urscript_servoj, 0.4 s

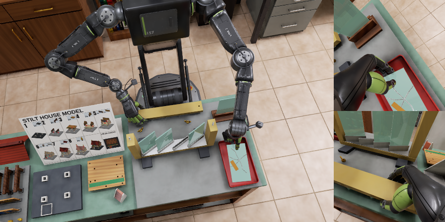R joints 44 65 -98 123 -15 -35 123, 352 -155 802, 5 51 -86, 100 -1 5, 51, tips 14 13 124, 21 80 125, 4 80 125, -12 78 122, -28 79 109. L joints 74 23 -95 42 87 -76 -157, 612 272 815, 53 6 -84, 85 1 53, 5, tips 17 -37 124, 26 -60 128, 6 -55 127, -10 -43 56, -22 -42 51. Torso joints 459. Base. Camera 982 -51 2107, -43 1 -90, 16 99 -6
servoj([0.7673, 1.1410, -1.7124, 2.1417, -0.2636, -0.6090, 2.1394]) # right
rq_move(119) # right
set_thumb([0.014, 0.013, 0.124]) # right
set_index([0.021, 0.080, 0.125]) # right
set_middle([0.004, 0.080, 0.125]) # right
set_ring([-0.012, 0.078, 0.122]) # right
set_little([-0.028, 0.079, 0.109]) # right
servoj([1.2836, 0.3962, -1.6547, 0.7286, 1.5257, -1.3338, -2.7443]) # left
rq_move(241) # left
set_thumb([0.017, -0.037, 0.124]) # left
set_index([0.026, -0.060, 0.128]) # left
set_middle([0.006, -0.055, 0.127]) # left
set_ring([-0.010, -0.043, 0.056]) # left
set_little([-0.022, -0.042, 0.051]) # left
set_torso([0.459])
set_base([0.000, 0.000, 0.0000])

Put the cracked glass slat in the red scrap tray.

servoj([0.7673, 1.1416, -1.7127, 2.1415, -0.2656, -0.6082, 2.1374]) # right
rq_move(157) # right
set_thumb([0.016, 0.064, 0.104]) # right
set_index([0.020, 0.052, 0.119]) # right
set_middle([0.004, 0.064, 0.121]) # right
set_ring([-0.011, 0.071, 0.120]) # right
set_little([-0.027, 0.076, 0.109]) # right
servoj([1.2834, 0.3845, -1.6567, 0.7079, 1.5275, -1.3466, -2.7542]) # left
rq_move(244) # left
set_thumb([0.017, -0.036, 0.124]) # left
set_index([0.027, -0.061, 0.128]) # left
set_middle([0.006, -0.057, 0.127]) # left
set_ring([-0.010, -0.042, 0.056]) # left
set_little([-0.022, -0.041, 0.051]) # left
